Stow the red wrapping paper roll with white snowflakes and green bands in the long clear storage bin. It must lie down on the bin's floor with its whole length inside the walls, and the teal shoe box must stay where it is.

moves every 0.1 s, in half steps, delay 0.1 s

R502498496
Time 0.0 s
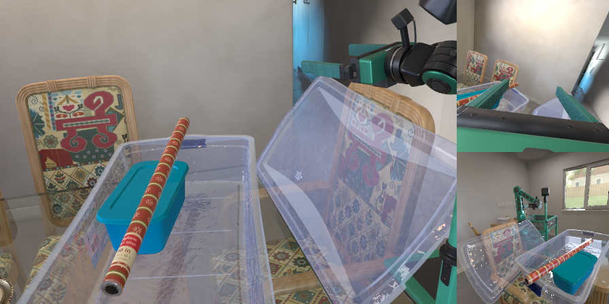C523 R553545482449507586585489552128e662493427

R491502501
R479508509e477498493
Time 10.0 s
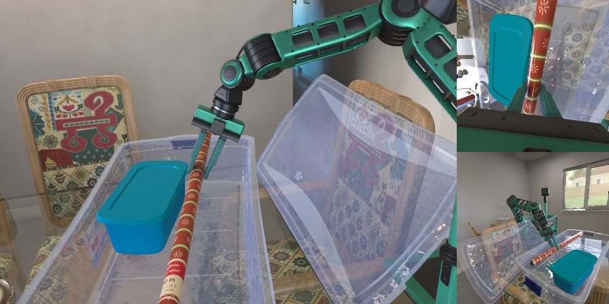C523 R472621502456589490590544498035e599526497

hold
hold
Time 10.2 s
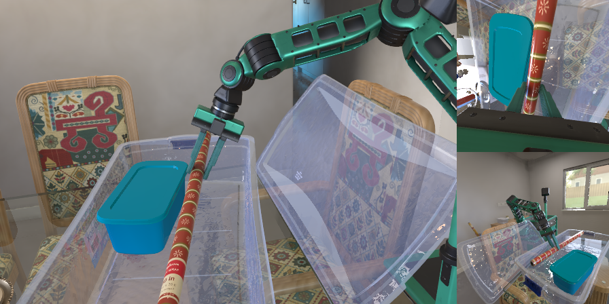C523 R472622502456589489590544497035e599526497

R503510497
R505528498498500499500
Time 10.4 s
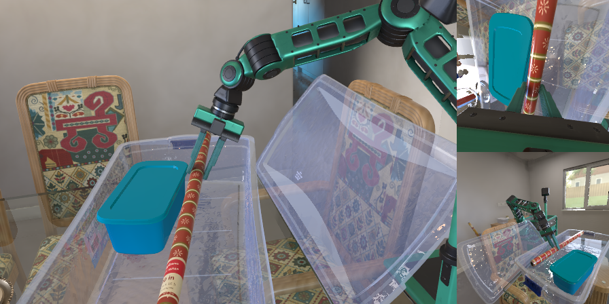C523 R472622502456589489590544497035e599527498

R507548499499498497500
R506564496497496497500
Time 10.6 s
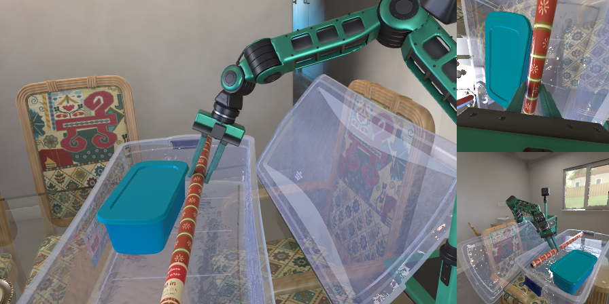C523 R472626502457589489590543497035e598527498

R506576496497496497500e473554539
R503580497497496497500e473558539
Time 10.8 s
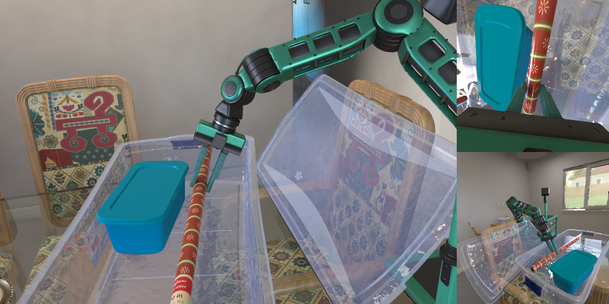C523 R473634502458590488591542498035e597530500

R502572494e476552533
R502556496e482546529
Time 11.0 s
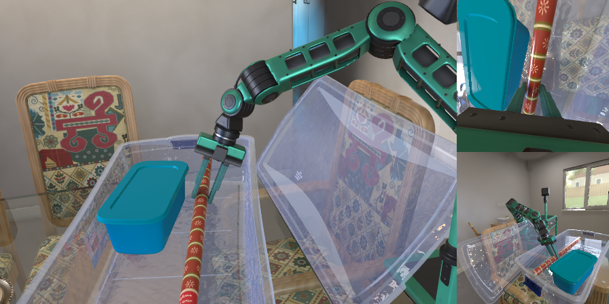C523 R473643502460591487591541500035e594534502

R503538499e487538527
R503528499e490534524
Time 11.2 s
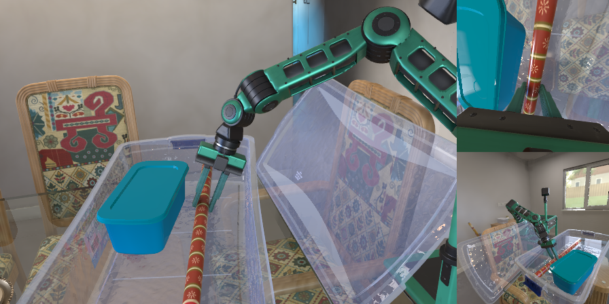C523 R473647501460591487591541500035e593537504

R501520498e491532522
R502516496e490530520
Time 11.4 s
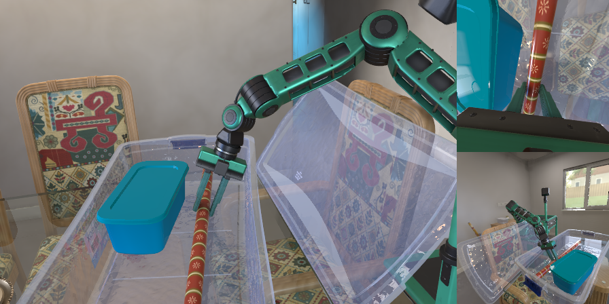C523 R473652502459591487591541500035e592539505

R502510496e493526517
Re494522515
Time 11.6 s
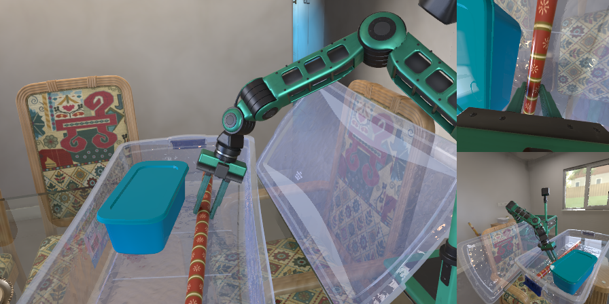C523 R473653502460591487591541500035e591540506

hold
hold
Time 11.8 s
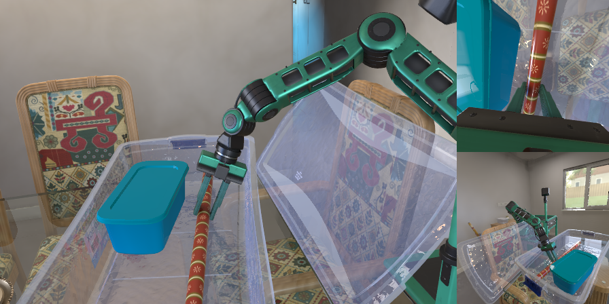C523 R473654502460591487591541500035e591540506

R501498498502500501510
hold
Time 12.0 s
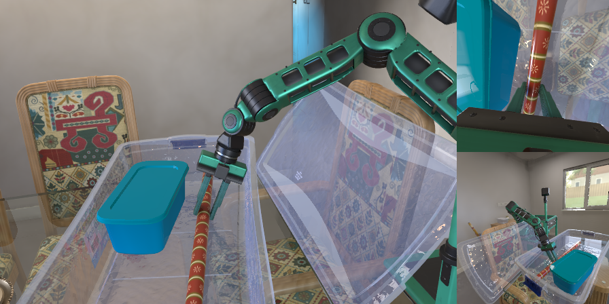C523 R473654502459591487591541500035e591540506

R501498498500500500500
hold
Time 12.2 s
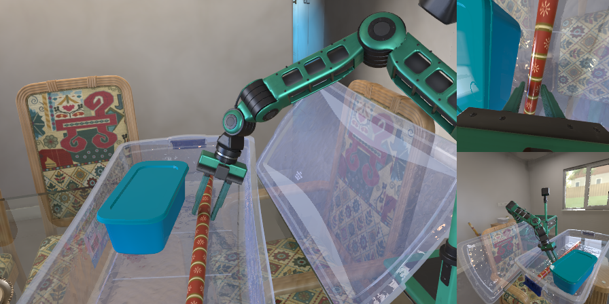C523 R473654502459590487591541500045e591540506

R501488498500500500511
R504474500
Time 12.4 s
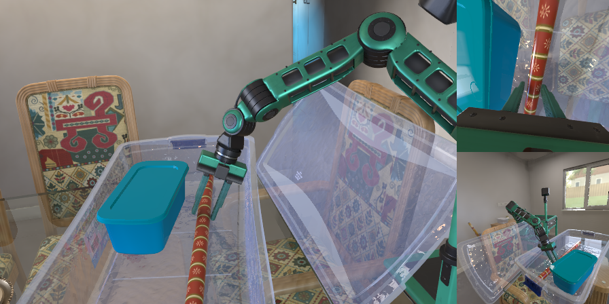C523 R473654502459590487591541500055e591540506

R506450500
R509426499e518484499
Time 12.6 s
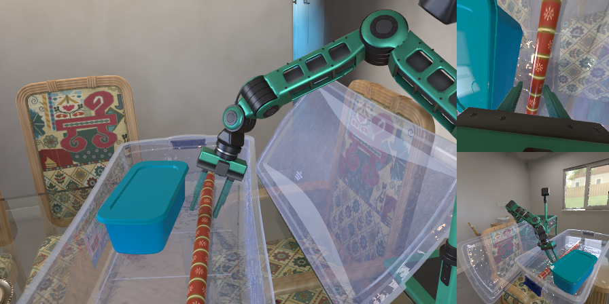C523 R474650502459590487591541500056e592539505

R511406500e524476495
R514394503e528470490
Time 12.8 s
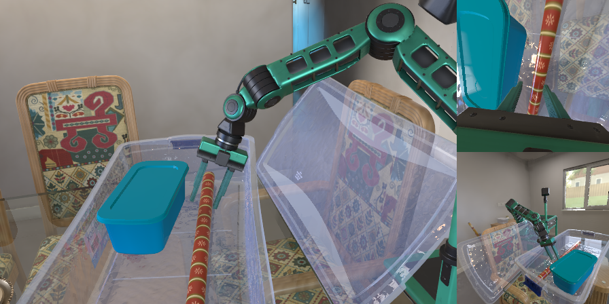C523 R474644502459590487591541500056e595535504

R518394503e529468488
R524392505e531468487
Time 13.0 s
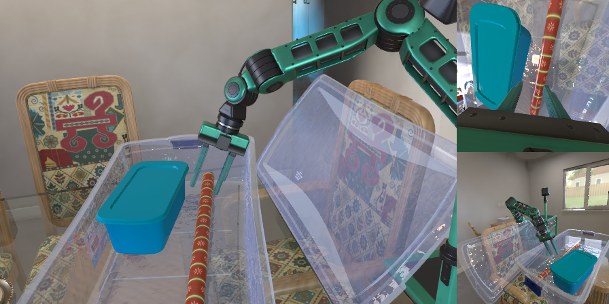C523 R476630503459590487591541500056e598530501

R528396505e533470488
R533404509e532476491
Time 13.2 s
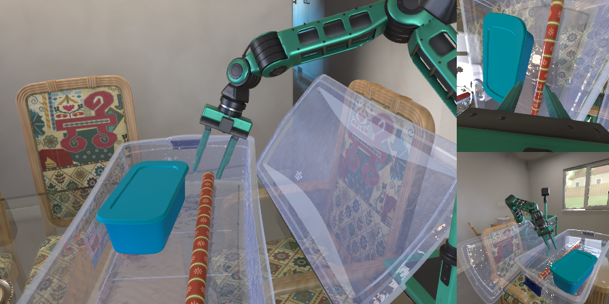C523 R478622503459590488591541500056e603525498

R531420508
R526446506
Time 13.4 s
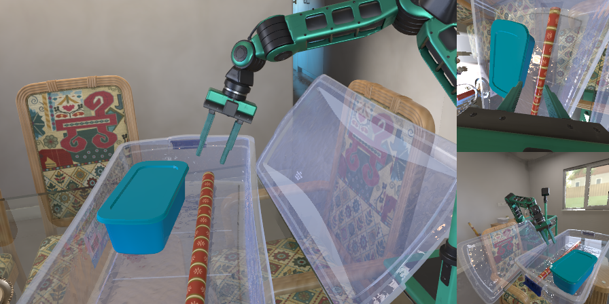C523 R482609505459590488591541500056e607520496

R516468502
R507486499
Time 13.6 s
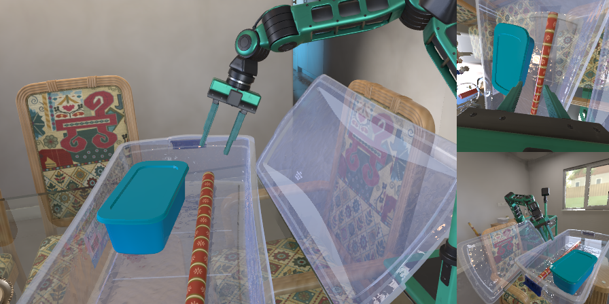C523 R484605505459590488591541500056e610518494

hold
hold
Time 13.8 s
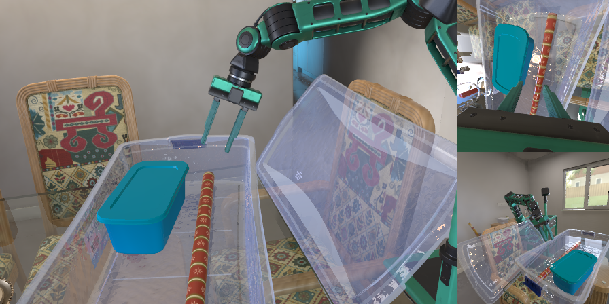C523 R485604505459590487591541500056e611517493

hold
hold
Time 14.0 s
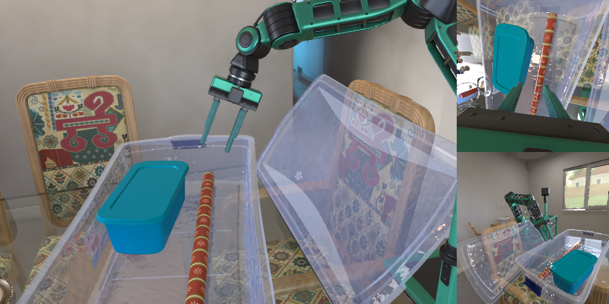C523 R485604505459590487591541500056e611517493

hold
hold
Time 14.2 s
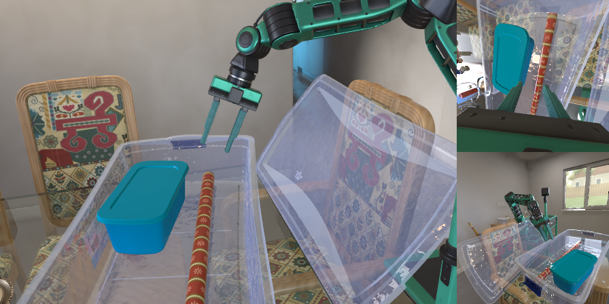C523 R485604505459590487591541500056e611517493

hold
hold
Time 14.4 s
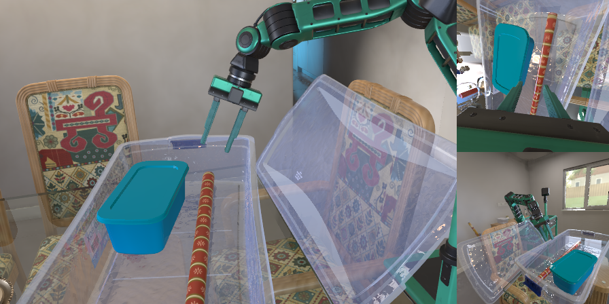C523 R485604505459590487591541500056e611517493

hold
hold
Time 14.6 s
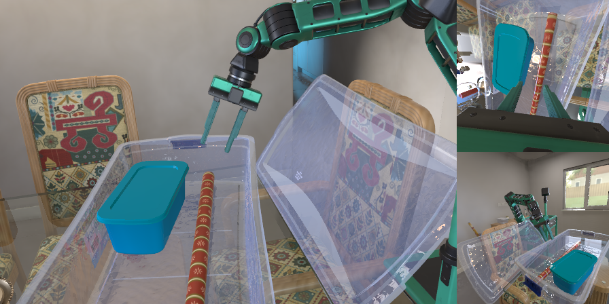C523 R485604505459590487591541500056e611517493

hold
hold
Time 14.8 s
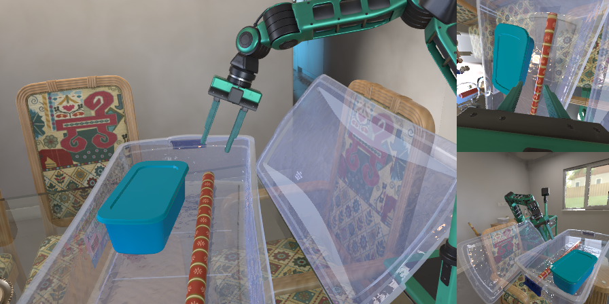C523 R485604505459590487591541500056e611517493

hold
hold
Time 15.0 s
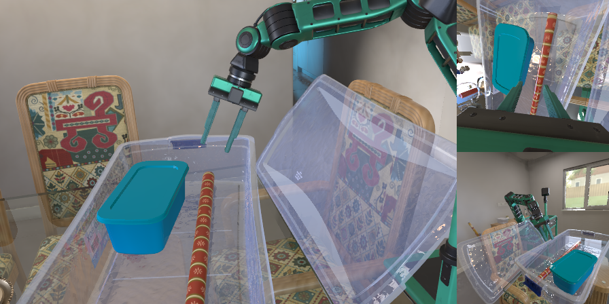C523 R485604505459590487591541500056e611517493

hold
hold
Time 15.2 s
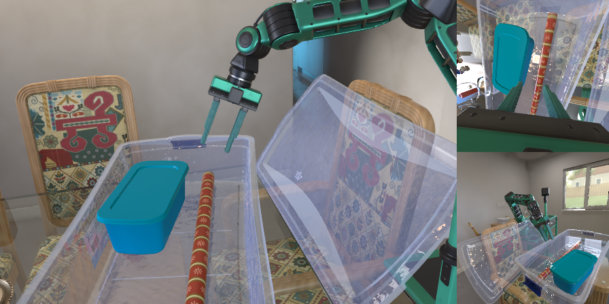C523 R485604505459590487591541500056e611517493

done
